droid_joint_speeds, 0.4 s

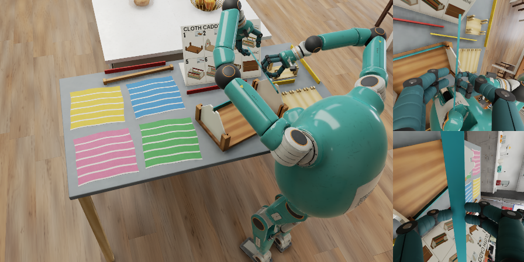R joints 76 80 -58 133 86 -36 16, 410 -67 1103, 38 72 -57, 27 50 82, 19, tips 0 -18 130, 12 18 131, -12 18 130. L joints 107 30 -58 53 120 -98 125, 487 -46 1195, -24 -45 -86, -29 -81 51, 35, tips 0 27 145, 12 -25 146, -12 -25 146. Torso joints 489. Base. Camera -293 929 2090, 48 -42 -77, -62 -79 5

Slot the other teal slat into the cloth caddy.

[0.00, 0.00, 0.00, 0.00, 0.00, 0.00, 0.00, 0.97, 0.000, 0.000, 0.000, 0.000, 0.000, 0.000, 0.000, 0.000, 0.000, -0.06, 0.03, 0.01, 0.11, -0.01, 0.07, 0.03, 0.79, 0.000, -0.013, 0.000, 0.000, 0.008, 0.000, 0.000, 0.008, 0.000, 0.000, 0.000, 0.000, 0.000]
